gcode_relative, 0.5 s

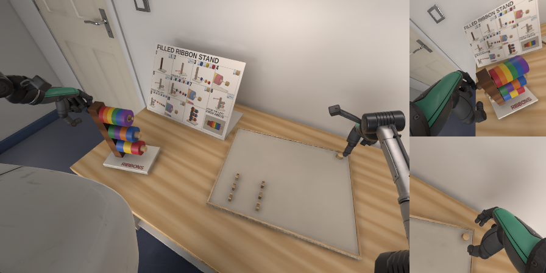R 698 -521 71, 0 -1 -100, 87 -50 1, 57, tips 15 11 124, 24 83 126, 6 83 126, -10 40 66, -21 39 59. L 559 318 208, 0 -18 -98, -100 4 -1, 18, tips 17 -24 106, 17 -70 108, 6 -44 74, -10 -40 66, -22 -39 59. Base. Camera 178 -152 601, 67 17 -72, 20 -98 -4

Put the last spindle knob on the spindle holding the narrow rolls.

T1 G91 G1 X0.2 Y6.4 Z-34.6 A0.0 B0.0 C-0.5 S37.6
T1 M100 (thumb) -0.1 9.1 0.1
T1 M100 (index) 0.1 -10.3 0.0
T1 M100 (middle) 0.0 -12.0 0.1
T2 G91 G1 X0.0 Y0.0 Z0.0 A0.0 B0.0 C0.0 S18.2
